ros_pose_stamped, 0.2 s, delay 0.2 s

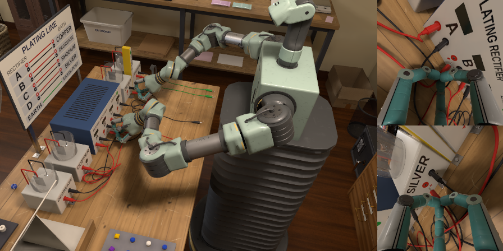R 627 -235 885, 71 -1 -70, -70 0 -71, 2, tips 0 -7 130, 8 4 133, -10 4 132. L 628 53 885, 71 0 -70, 70 0 71, 2, tips 0 7 130, 9 -3 133, -9 -4 133. Base. Camera 194 903 1829, 11 -71 -69, -98 -20 6
right_pose: {position: {x: 0.6270, y: -0.2350, z: 0.8852}, orientation: {x: -0.651, y: 0.653, z: -0.276, w: 0.271}}
right_gripper: {position: 0.0017}
right_thumb: {thumb_x: 0.0000, thumb_y: -0.0072, thumb_z: 0.1299}
right_index: {index_x: 0.0082, index_y: 0.0037, index_z: 0.1325}
right_middle: {middle_x: -0.0096, middle_y: 0.0038, middle_z: 0.1325}
left_pose: {position: {x: 0.6281, y: 0.0532, z: 0.8849}, orientation: {x: 0.652, y: 0.653, z: 0.274, w: 0.271}}
left_gripper: {position: 0.0017}
left_thumb: {thumb_x: 0.0000, thumb_y: 0.0074, thumb_z: 0.1297}
left_index: {index_x: 0.0089, index_y: -0.0034, index_z: 0.1325}
left_middle: {middle_x: -0.0090, middle_y: -0.0036, middle_z: 0.1327}
base: {forward: 0.0000, left: 0.0000, turn_left: 0.000}

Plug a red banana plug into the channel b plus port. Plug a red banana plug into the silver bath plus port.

right_pose: {position: {x: 0.6304, y: -0.2352, z: 0.8855}, orientation: {x: -0.651, y: 0.653, z: -0.276, w: 0.272}}
right_gripper: {position: 0.0000}
right_thumb: {thumb_x: 0.0000, thumb_y: -0.0051, thumb_z: 0.1289}
right_index: {index_x: 0.0012, index_y: 0.0006, index_z: 0.1275}
right_middle: {middle_x: -0.0026, middle_y: 0.0017, middle_z: 0.1274}
left_pose: {position: {x: 0.6315, y: 0.0530, z: 0.8854}, orientation: {x: 0.650, y: 0.653, z: 0.274, w: 0.274}}
left_gripper: {position: 0.0000}
left_thumb: {thumb_x: 0.0000, thumb_y: 0.0050, thumb_z: 0.1281}
left_index: {index_x: -0.0004, index_y: 0.0006, index_z: 0.1252}
left_middle: {middle_x: 0.0005, middle_y: 0.0004, middle_z: 0.1260}
base: {forward: 0.0002, left: -0.0001, turn_left: 0.000}
